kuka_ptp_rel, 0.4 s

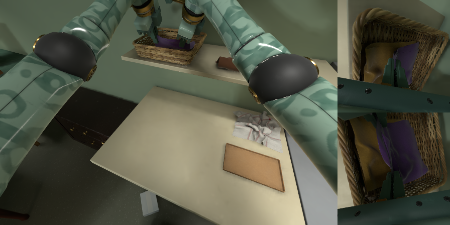R joints 96 -10 -40 37 68 -101 -14, 698 11 1223, 55 19 -81, 83 -24 51, 3. L joints 100 0 -39 30 76 -103 -55, 725 120 1225, 49 -15 -86, 82 -25 52, 3. Torso joints 367. Base. Head 6 46. Camera 137 8 1405, 69 7 -72, 10 -99 0

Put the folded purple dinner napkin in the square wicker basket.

R: PTP_REL {A1 3.20, A2 -1.35, A3 2.31, A4 -8.15, A5 3.01, A6 1.50, A7 -8.74}
R: GRIP(0.0)
L: PTP_REL {A1 1.29, A2 -1.24, A3 -0.14, A4 -1.67, A5 0.14, A6 -4.37, A7 6.94}
L: GRIP(0.0)
